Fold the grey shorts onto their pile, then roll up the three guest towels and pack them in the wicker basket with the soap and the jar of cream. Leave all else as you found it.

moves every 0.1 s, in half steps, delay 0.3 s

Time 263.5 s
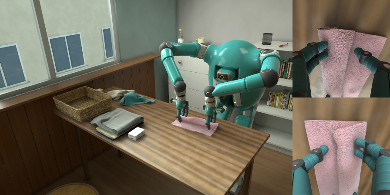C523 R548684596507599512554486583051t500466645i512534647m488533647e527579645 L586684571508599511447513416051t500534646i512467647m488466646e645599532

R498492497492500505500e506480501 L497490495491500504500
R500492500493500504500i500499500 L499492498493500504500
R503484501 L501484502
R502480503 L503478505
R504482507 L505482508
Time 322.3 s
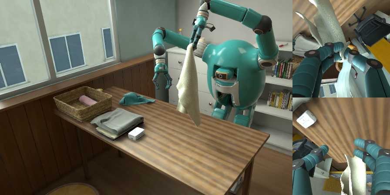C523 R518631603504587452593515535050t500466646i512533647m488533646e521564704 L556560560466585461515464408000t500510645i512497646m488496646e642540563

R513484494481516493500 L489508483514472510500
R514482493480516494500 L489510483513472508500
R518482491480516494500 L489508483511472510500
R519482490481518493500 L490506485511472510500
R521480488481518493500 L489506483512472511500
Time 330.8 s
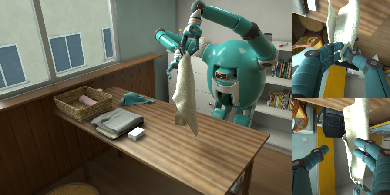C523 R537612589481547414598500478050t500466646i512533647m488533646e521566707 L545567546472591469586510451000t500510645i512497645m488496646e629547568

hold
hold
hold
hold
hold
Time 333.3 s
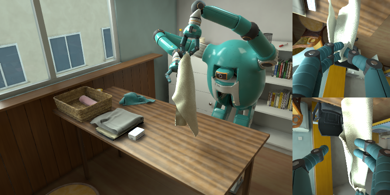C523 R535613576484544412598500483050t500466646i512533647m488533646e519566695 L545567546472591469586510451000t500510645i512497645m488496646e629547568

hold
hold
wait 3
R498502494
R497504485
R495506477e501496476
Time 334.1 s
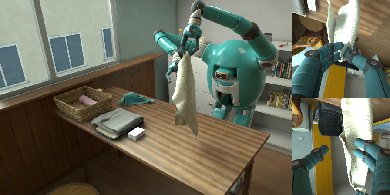C523 R535613576484544412598500482050t500466646i512533647m488533646e519566695 L545567546472591469586510451000t500510645i512497645m488496646e629547568

R494508473
R495508470
R495508470
R495510470
R493510471498502501500
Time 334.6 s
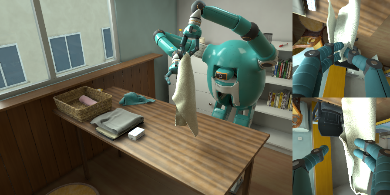C523 R534615570484544412598500482050t500466646i512533647m488533646e518566689 L545567546472591469586510451000t500510645i512497645m488496646e629547568

R494506476
R496504483
R499502491
hold
hold
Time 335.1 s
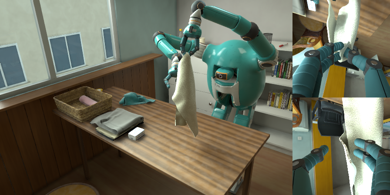C523 R532616563484544412598500482050t500466646i512533647m488533646e518568682 L545567546472591469586510451000t500510645i512497645m488496646e629547568

hold
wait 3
R499502496t500503500i500497500m500498500
R498504489i500498500
R497506481t500506499i500495499m500496499
R496506476t500502500i500498500m500499500
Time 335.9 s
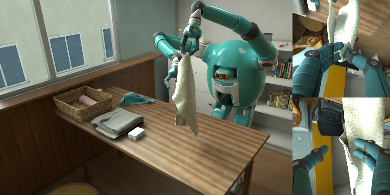C523 R532617562483544412598500482049t500466646i512533647m488532646e518568681 L545567546472591469586510451000t500510645i512497645m488496646e629547568

R498508475t500504499i500496499m500497499
R496508476t500499500i500499500m500499500
R497508481
R497504485m500500501
R499502491
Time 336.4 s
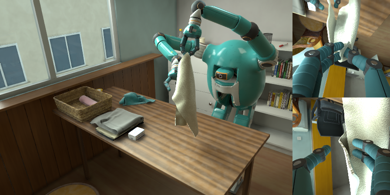C523 R531619556484544412598500482040t500471645i512529646m488529646e518570675 L545567546472591469586510451000t500510645i512497645m488496646e629547568

R501500497
hold
hold
R502494503
R506486506
R511478510
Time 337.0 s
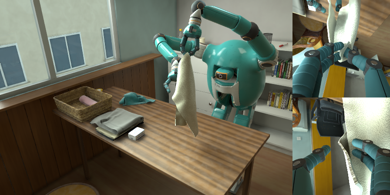C523 R531619554484544412598500482042t500470645i512529646m488529647e518570673 L545567546472591469586510451000t500510645i512497645m488496646e629547568

R515472512
R516470513
R515470512e509472511
R517470511
R517470511
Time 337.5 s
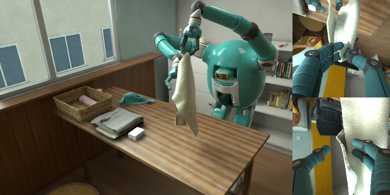C523 R533614557484543411598500482042t500470645i512529646m488529647e519566676 L545567546472591469586510451000t500510645i512497645m488496646e629547568

R512480511
R507482507
R503490505
R501496502
hold
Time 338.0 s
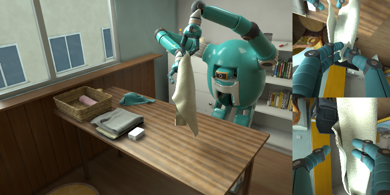C523 R537607559484544412598500482042t500470645i512529646m488529647e521561678 L545567546472591469586510451000t500510645i512497645m488496646e629547567

hold
Rt500504500i500496500m500495500
hold
Rt500504500i500496500m500495500
Rt500504500i500496500m500495500
Rt500504500i500496500m500495500
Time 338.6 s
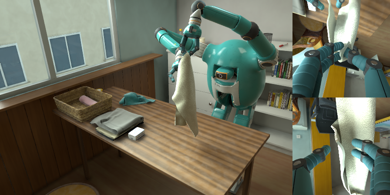C523 R537606560484544412598500482037t500472645i512526646m488526647e521561679 L545567546472591469586510451000t500510645i512497645m488496646e629547568

Rt500504500i500496500m500495500
Rt500504500i500496500m500495500
Rt500504500i500496500m500495500
Rt500504501i500496501m500495500
Rt500504501i500496501m500495500
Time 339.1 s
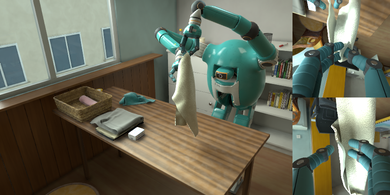C523 R537606560484544412598500482025t500478645i512521646m488519647e521561679 L545567546472591469586510451000t500510645i512497645m488496646e629547567

Rt500504500i500495500m500495500
Rt500506500i500494500m500495500
Rt500506500i500494500m500495500
Rt500505500i500494500m500494500
Rt500505500i500494500m500494500
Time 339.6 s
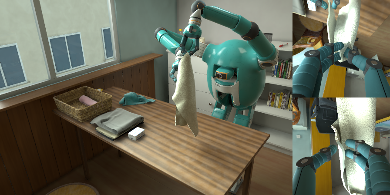C523 R537606560484544412598500482012t500485646i512514647m488512647e521561679 L545567546472591469586510451000t500510645i512497645m488496646e629547567

Rt500505500i500494500m500494500
Rt500506500i500494500m500494500
Rt500505499i500493499m500493499
Rt500504498m500495498
Rt500510495i500492496m500492496
Rt500516493i500489494m500488494
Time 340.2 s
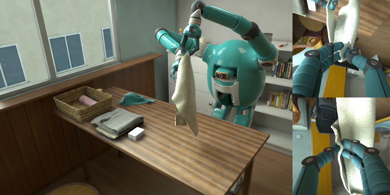C523 R537606560484544412598500482001t500488648i512507648m488506649e521561679 L545567546472591469586510451000t500510645i512497645m488496646e629547567

Rt500519491i500486493m500486493
hold
hold
Rt500518492
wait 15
R496498501503498505500 L501500497496504498500
R489494502507496510500 L502500492489512495500
R485490503508496516500 L504502488485518491500
R482490505510496519500 L506504484481524489500
R479488504513494523500 L508504483480526487500
R478486503513494523500 L508504483480526487500
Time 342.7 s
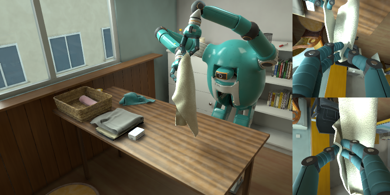C523 R536605560483545413598505484000t500489647i512507648m488506648e522558679 L546567545472590466584505445000t500510645i512497645m488496646e630546567

R479486502513496523500 L505504482478526488500
R479486502513496523500 L505506482479526490500
R479486502514496522500 L505506482480526487500
R481486500514496522500 L504506481480526487500
R483484499513494523500 L505506482480526487500
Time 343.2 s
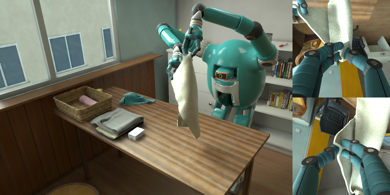C523 R530602561477551417596527490000t500489647i512507648m488506648e526551679 L547568540472585455568484428000t500510645i512497645m488497646e634546563

R483484497513494523500 L505506482480526487500
R485484495513496523500e509490492 L503506483478526488500
R485484495513496523500 L504508481478526488500
R485484495513494523500 L504508481480526487500
R486478493513494523500e508492490 L504506481480526487500
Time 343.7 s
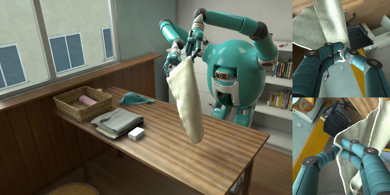C523 R525598561470556422588547500000t500490647i512507648m488505648e530546677 L548569535469579446546463419000t500510645i512496646m488497646e638546559

R488482493513496523500e503500486 L503508483481526489500
R487482492513496523500 L502508482479526490500
R489482490513494523500 L504510481478526488500e523496487
R489480490512494521500i500487494 L504510481480526487500
R487478492512496521500 L502510482480526487500
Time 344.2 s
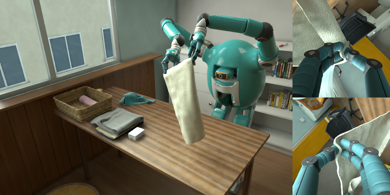C523 R521594560462558428576564511000t500490647i512507648m488505648e532544674 L549571529463571440521443420000t500510645i512496646m488497646e643547554

R486478490513496523500e508496483 L502512482480526487500
R487478487513496523500e502504482 L501512480478526488500
R488478486513494523500e504502481 L501512480478526488500
R488478486513494523500e511494481 L503512479481526489500
R488474486511494524500 L502510482481526489500
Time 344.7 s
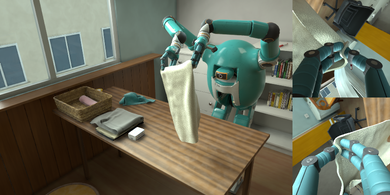C523 R517588557454557432561576523000t500490647i512506648m488505647e535543669 L549574524456563436495427432000t500510645i512496646m488497646e649548550

R488478486513496523500 L501514480478526488500
R490476485512496521500 L500514481478526488500
R492480488509496518500 L501510483485520491500
R495484492506496513500 L501508487488514493500
L501504494493508497500
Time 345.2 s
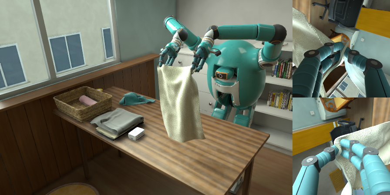C523 R514582553446555436543583535000t500490647i512506647m488505647e538541664 L549577518446555436472417452000t500510645i512496646m488497646e655550546

R499498498501500502500
hold
R500500500
hold
hold
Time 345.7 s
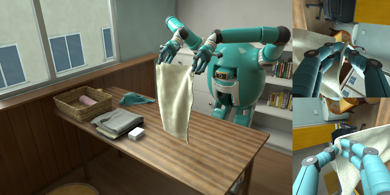C523 R513579552443553437536585539000t500490647i512506647m488505647e539540662 L549578516443552437465415461000t500510645i512496646m488497646e657551544

hold
hold
hold
hold
hold
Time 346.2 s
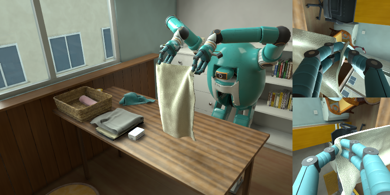C523 R513579552443553437536585539000t500490647i512506647m488505647e539540662 L549578516443553437465415461000t500510645i512496646m488497646e657551544

hold
hold
hold
hold
hold
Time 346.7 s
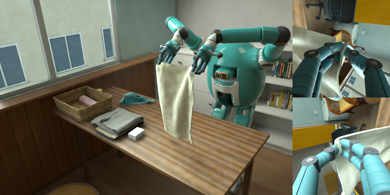C523 R513579552443553437536585539000t500490647i512506647m488505647e539540662 L549578516443553437465415461000t500510645i512496646m488497646e657551544

hold
hold
hold
hold
hold
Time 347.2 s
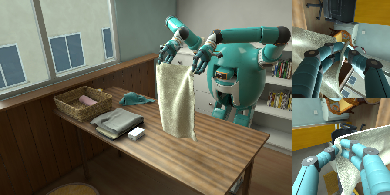C523 R513579552443553437536585539000t500490647i512506647m488505647e539540662 L549578516443553437465415461000t500510645i512496646m488497646e657551544

hold
hold
hold
hold
hold
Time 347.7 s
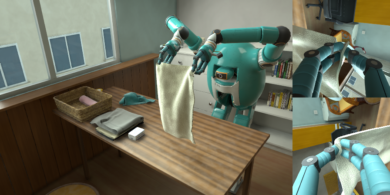C523 R513579552443553437536585539000t500490647i512506647m488505647e539540662 L549578516443553437465415461000t500510645i512496646m488497646e657551544

hold
hold
hold
hold
hold
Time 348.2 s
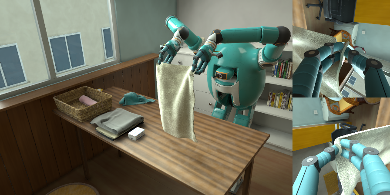C523 R513579552443553437536585539000t500490647i512506647m488505647e539540662 L549578516443553437465415461000t500510645i512496646m488497646e657551544

hold
hold
hold
hold
hold
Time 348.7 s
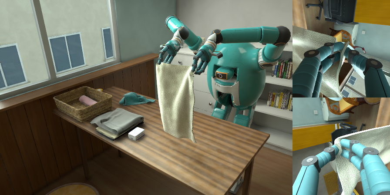C523 R513579552443553437536585539000t500490647i512506647m488505647e539540662 L549578516443553437465415461000t500510645i512496646m488497646e657551544

hold
hold
hold
hold
R487506487498500501500 L488506486
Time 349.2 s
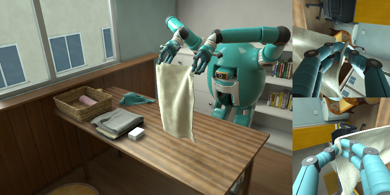C523 R513579552443553437536585539000t500490647i512506647m488505647e539540662 L549578516443553437465415461000t500510645i512496646m488497646e657551544

R476512475 L477510472498500501500
R469516468498500501500 L472516465
R470512469498500504500 L472514465497500499500
R471512471496500505500 L474512467497500502500
R474516474e502514477 L477514472
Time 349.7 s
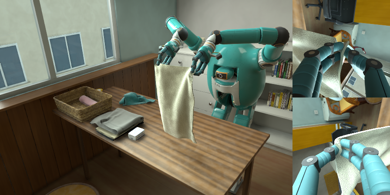C523 R510581548443553437535585539000t500490647i512506647m488505647e539543658 L546580513442552437465415461000t500510645i512496646m488497646e654553544

R489530490499500498500 L495530489500500500500
R507546510502500496500 L511546510502500496500
R514552522505500497500 L521554517504500495500
R518554524507500496500 L521554522507500496500e512504492
R523554528507500493500 L526554528510500493500
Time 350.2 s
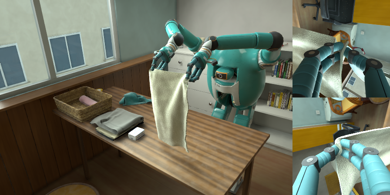C523 R504587543442551436535586538000t500490647i512506647m488505647e537547655 L541586507443552436465414462000t500510645i512496646m488497646e651558543

R529554536511500491500e495496515 L530552535511500491500
R534548540511500491500 L535550539511500491500
R535550539511500491500 L538550540512500490500
R535554539512500490500 L535552539512500490500
R534552537512500490500 L532550538512500490500
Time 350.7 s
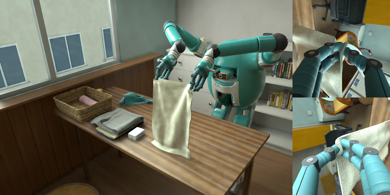C523 R510601551446559440540581543000t500490647i512506647m488505647e536547658 L548600514446559440460420456000t500510645i512496646m488497646e655559540

R534552537512500490500 L534552540512500490500
R534552537512500490500 L536552541512500490500e509502496
R534552540512500490500 L536550541511500491500
R534552540512500490500 L535550539511500491500
R534554537512500490500 L534554540511500488500
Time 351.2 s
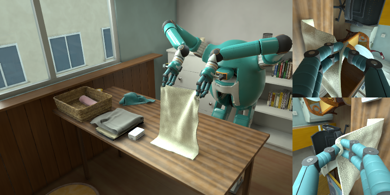C523 R520615561452569447547572551000t500490647i512506647m488505647e533548661 L558615525452570447453429448000t500510645i512496646m488497646e659560538

R534552537511500491500e499504498 L534552540512500490500
R534552537511500491500 L534550540512500490500
R535550539512500490500 L535550539512500490500e501508494
R535550539512500490500 L535548539512500490500e501504497
R532552538514500488500 L535550539514500488500
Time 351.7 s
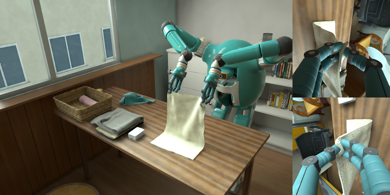C523 R530630572458578454553562558000t500490647i512506647m488505647e532549661 L568629536459579455447439441000t500510645i512496646m488497646e660563537

R532554538516500487500 L535552539515500486500
R534548537513500487500 L532548538514500488500
R535550539513500487500 L534548540514500488500
R535550539514500488500 L536548541514500488500
R535550539514500488500e498512487 L535548539516500487500e493514497
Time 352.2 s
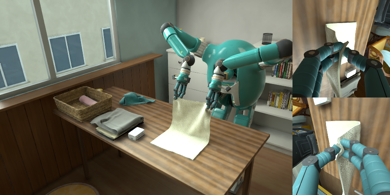C523 R539643583467587464559549565000t500491647i512506648m488505648e530553660 L578642546468588464441452435000t500510645i512496646m488497646e660566535

R534552537516500487500 L535550539515500486500
R534550537515500486500 L534550540513500487500
R532550538513500487500 L535550539514500488500
R534552540514500488500 L535550539514500488500
R535552539514500488500 L535550539514500488500
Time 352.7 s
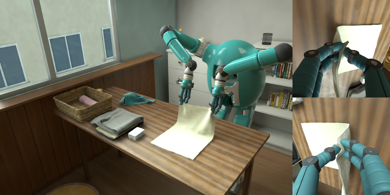C523 R549657593477594476563533570000t500491647i512507648m488505648e529557657 L587656557479595476436468430000t500510645i512496646m488497646e658571534

R535552539514500488500 L534550540514500488500e487522499
R532550538515500486500 L532548538516500487500e489524498
R523538528518500483500 L526536528518500483500
R515528519523500480500 L519528518523500480500
R512518511525500479500 L510518512525500479500
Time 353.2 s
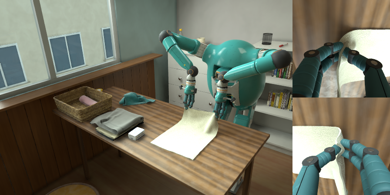C523 R559671604488599488566517573000t500491646i512507648m488505648e527564652 L597669568489599488434484427000t500510645i512496646m488497646e655578533

R512520514525500479500 L509518511523500480500
R507512507515498486500e497516495 L505510508514500488500
L502502503505500497500
R501498502500500500500
hold
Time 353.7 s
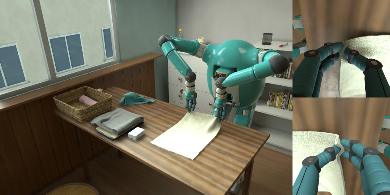C523 R563678609506600507567490573000t500491646i512507648m488506648e526571650 L602676573507600507433510426000t500510645i512496646m488497646e654584532

hold
R499500498
hold
hold
R500502500502500499500 L499500498502500499500
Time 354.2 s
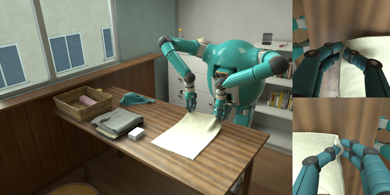C523 R564678609507599508567489574000t500491646i512507648m488506648e526571650 L602676573507599508433511426000t500510645i512496646m488497646e654584532

R494502494508500495500 L492504491509500492500
R488502489517500486500 L486506483515500486500
R487502487521500481500 L483506482520500482500
R487502487521500481500 L486504485522500483500
R490502488521500481500 L488502486522500483500
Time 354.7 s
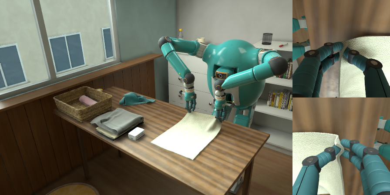C523 R563678608512598514566482573000t500491646i512507648m488506648e525574650 L601677571513598514434519427000t500509645i512496646m488497646e653586532

R488504486521500481500 L488504486520500482500
R483510482523500480500 L483510482521502481500
R480516480523502480500 L480516477522500479500
R480518477525502479500e520556458 L478518474523500477500
R480516477523500480500 L479516475523500480500
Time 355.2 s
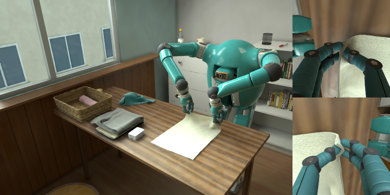C523 R559679605529590533560456567000t500491646i512507648m488506648e525585646 L597678568530590533439544434000t500509645i512496646m488497646e647595534

R483516482517500486500 L484516479517500486500
R487514484511500491500 L487512484509500492500
R490514488507500493500 L490514488506500494500
R491512489507500496500 L490514488506500494500
R493508493503500498500 L493510493
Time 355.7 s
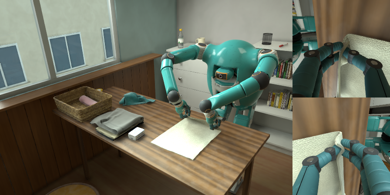C523 R555683600543577547552436557000t500492646i512507648m488506648e530599636 L593682563543577548448564443000t500509644i512495646m488497646e636607540

hold
hold
hold
hold
R500498500489498509500t500512494i500489495m500489495 L499498498489500509500t500492496i500506497m500505497
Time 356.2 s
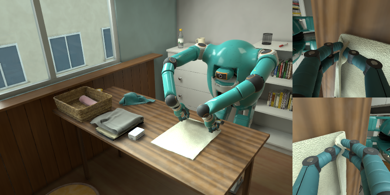C523 R553684598545575549550433555000t500492646i512507648m488506648e532603634 L591683561545574550450567445000t500509644i512495646m488497646e633610543

R501498502479498519500t500498498i500503498m500503498 L501498497477500520500t500504500i500493500m500492500
R501496502473500525500t500482500i500518499m500519499e475438531 L501496497472500523500t500518501i500479501m500478501
R501498502473500525500t500477500i500523499m500524499 L500498500474500522500t500522501i500475500m500474500e533450478
R499498498474500522500t500479500i500521499m500522499 L499498498475500524500t500518501i500479500m500479500
R498500497474500522500t500490500i500511500m500512500 L499498498475500524500i500489500
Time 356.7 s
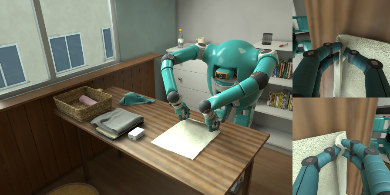C523 R553684598535585540557447563006t500488645i512511647m488510647e528595638 L591684561536585539443553437008t500514645i512489646m488490646e639603538

R498500497474500522500 L500500500477500523500
R499500498475500521500m500501500e498454516 L499500498475500521500
R499502498479500519500 L497502499479500519500
R498500497481500515500 L497502499482500517500
R498498497484500513500 L498498497485500514500
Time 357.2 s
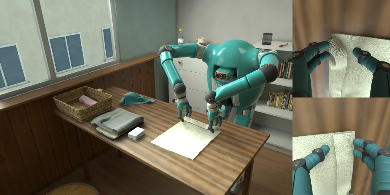C523 R553685597516597518565476572046t500468646i512531647m488531647e526583644 L590684560517597517435524428046t500532646i512469647m488469646e646593534

R498492497486500512500 L498492497486500512500
R498490497488500510500 L498490497489500509500
R497490495491500508500 L496490498491500508500
R495490496494500506500 L496492498493500507500
R498488497496500505500 L498490497
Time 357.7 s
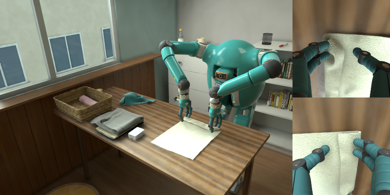C523 R552684596503600504567495574046t500468646i512531647m488531647e527576645 L589683559504600504433505426046t500532646i512469647m488469646e649588534

R502482503497500502500 L505482504497500502500
R512478511e504476507 L509478513498500501500
R520484516 L513484523
R530496516 L514494532
R536500515 L512500540
